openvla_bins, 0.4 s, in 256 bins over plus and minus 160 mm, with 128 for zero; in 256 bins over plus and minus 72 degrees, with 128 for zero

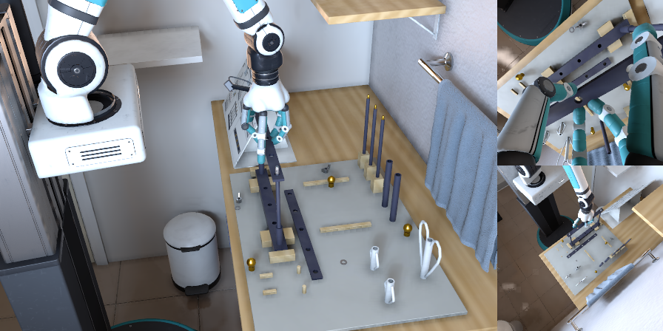R 46 -68 1278, 5 82 57, 99 -11 7, 22, tips 0 -20 146, 96 -31 142, 12 14 146, -12 14 146, -89 -29 145. Camera 1635, -6 -83 -55

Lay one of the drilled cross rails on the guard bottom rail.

129 132 131 128 128 128 11 128 128 128 128 128 128 128 128 128 128 128 128 128 128 128
